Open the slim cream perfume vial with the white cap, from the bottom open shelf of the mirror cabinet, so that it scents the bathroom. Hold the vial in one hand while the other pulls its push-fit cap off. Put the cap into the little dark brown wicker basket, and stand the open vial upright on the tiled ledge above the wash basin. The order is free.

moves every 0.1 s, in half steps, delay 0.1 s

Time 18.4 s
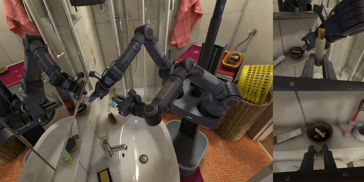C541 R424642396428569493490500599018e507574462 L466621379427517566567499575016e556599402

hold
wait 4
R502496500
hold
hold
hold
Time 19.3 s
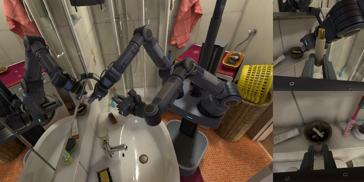C541 R423643397429571494491499600018e506575461 L466621379427517566567499575016e556599402

R489502496500500502500
R471508492499500506500
R453516490498500508500
R443518488498500510500
R449520489500500510500
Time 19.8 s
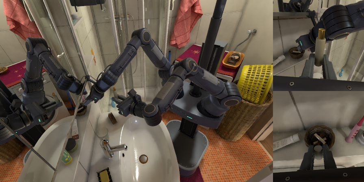C541 R415646395427568494492500600018e503577458 L466621379427517566567499575016e556599402

R463520490500500508500
R479520493
R488522498500500502500
R494522501
R498520500500500502510
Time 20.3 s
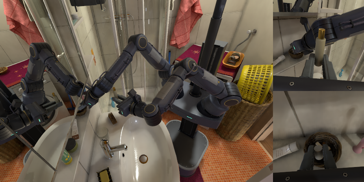C541 R406653393424564494492500600018e498582452 L466621379427517566567499575016e556599402

R502510500500500500509
hold
hold
hold
hold
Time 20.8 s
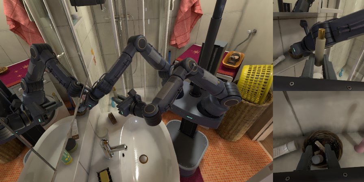C541 R406655393424564494492500600027e497583451 L466621379427517566567499575016e556599402

hold
hold
R514480501
R526462501500500502516
R544440505500496502500
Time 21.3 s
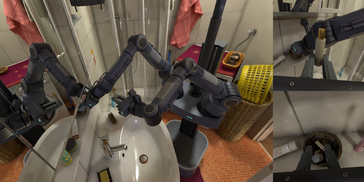C541 R407652393424564494492500600027e498582451 L466621379427517566567499575016e556599402

R560424509499492504500
R573420511498484508500
R581426515498476512500
R580432517498472512500
R582432517497468514500
